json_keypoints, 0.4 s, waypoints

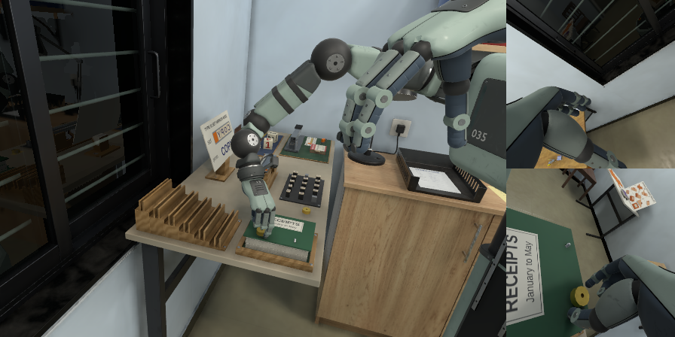R 511 -142 889, 0 1 -100, -27 96 1, 22, tips 13 15 104, 13 63 105, 6 37 62, -9 34 55. L 493 242 1245, 0 0 -100, -100 0 0, 81, tips 13 10 103, 18 -89 104, 3 -89 105, -11 -90 102. Base. Camera 661 472 1315, -17 -90 -40, -98 15 8
{"right": {"points": [511.1, -143.5, 1008.8, 516.8, -162.4, 888.6, 505.4, -122.3, 889.0], "thumb": [12.6, 15.5, 104.0], "index": [12.6, 62.7, 105.0], "middle": [5.7, 36.8, 61.8], "ring": [-8.7, 33.9, 55.0]}, "left": {"points": [492.9, 242.2, 1364.6, 442.4, 242.1, 1244.7, 543.0, 242.1, 1244.5], "thumb": [12.6, 10.3, 103.3], "index": [17.7, -89.0, 104.3], "middle": [3.4, -89.5, 105.3], "ring": [-10.6, -90.1, 102.1]}, "base": [0.0, 0.0, 0.000]}

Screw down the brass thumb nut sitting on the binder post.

{"right": {"points": [511.7, -144.0, 1007.9, 528.2, -149.5, 887.9, 495.3, -137.1, 888.0], "thumb": [12.6, 20.5, 104.0], "index": [12.6, 58.7, 105.0], "middle": [5.7, 36.9, 61.6], "ring": [-8.7, 34.0, 54.5]}, "left": {"points": [492.6, 241.7, 1364.7, 442.2, 241.7, 1244.7, 542.8, 241.7, 1244.7]}}
